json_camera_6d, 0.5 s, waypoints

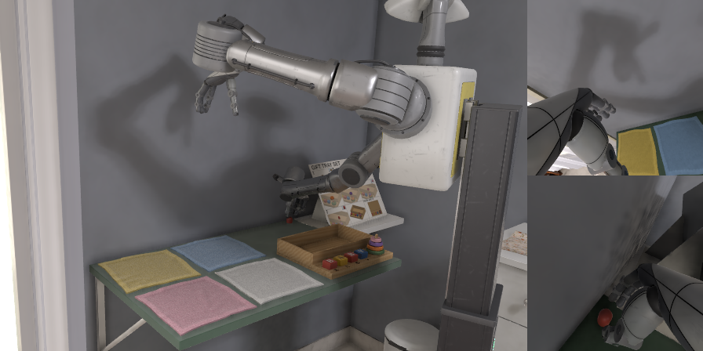R 122 165 2155, -28 88 39, 63 -14 76, 40, tips 14 23 134, 26 79 136, 7 79 135, -11 43 71. L -135 -204 1537, -4 98 21, 87 14 -47, 104, tips 9 10 133, 25 -112 135, 6 -113 135, -11 -113 131. Base. Camera 669, 4 -98 -22
{"right": {"position": [0.122, 0.165, 2.155], "rotation": [-0.725, -0.458, 0.514, 0.631, -0.143, 0.762], "gripper": 0.040, "thumb": [0.014, 0.023, 0.134], "index": [0.026, 0.079, 0.136], "middle": [0.007, 0.079, 0.135], "ring": [-0.011, 0.043, 0.071]}, "left": {"position": [-0.135, -0.204, 1.537], "rotation": [0.490, -0.167, 0.856, 0.871, 0.141, -0.471], "gripper": 0.104, "thumb": [0.009, 0.010, 0.133], "index": [0.025, -0.112, 0.135], "middle": [0.006, -0.113, 0.135], "ring": [-0.011, -0.113, 0.131]}, "base": [0.000, 0.000, 0.000]}

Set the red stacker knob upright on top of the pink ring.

{"right": {"position": [0.117, 0.178, 2.164], "rotation": [-0.719, -0.460, 0.520, 0.638, -0.140, 0.757], "gripper": 0.040, "thumb": [0.014, 0.023, 0.134], "index": [0.026, 0.079, 0.136], "middle": [0.007, 0.079, 0.135], "ring": [-0.011, 0.043, 0.071]}, "left": {"position": [-0.135, -0.203, 1.538], "rotation": [0.490, -0.168, 0.855, 0.871, 0.141, -0.471], "gripper": 0.104, "thumb": [0.009, 0.010, 0.133], "index": [0.025, -0.112, 0.135], "middle": [0.006, -0.113, 0.135], "ring": [-0.011, -0.113, 0.131]}, "base": [0.000, 0.000, 0.000]}
